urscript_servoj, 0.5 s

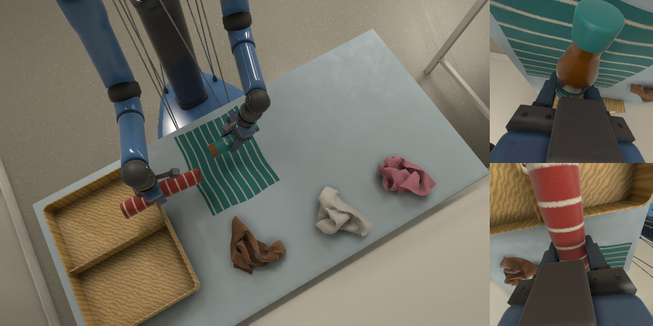R joints 12 17 95 0 -112 78, 521 -308 148, 0 1 -100, -100 0 0, 52. L joints -17 5 93 30 -88 109, 457 -16 85, 1 -53 -85, 100 0 1, 52. Torso joints 759. Base. Camera 932 -157 1318, -29 12 -95, 49 87 -4
servoj([0.2100, 0.2976, 1.6580, 0.0065, -1.9566, 1.3607]) # right
rq_move(114) # right
servoj([-0.2951, 0.0948, 1.6221, 0.5275, -1.5328, 1.8967]) # left
rq_move(115) # left
set_torso([0.759])
set_base([0.000, 0.000, 0.0000])

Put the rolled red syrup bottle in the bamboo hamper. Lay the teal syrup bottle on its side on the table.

servoj([0.2102, 0.2966, 1.6646, 0.0071, -1.9614, 1.3607]) # right
rq_move(141) # right
servoj([-0.2942, 0.0925, 1.6285, 0.5282, -1.5359, 1.8975]) # left
rq_move(141) # left
set_base([0.000, -0.017, 0.0000])
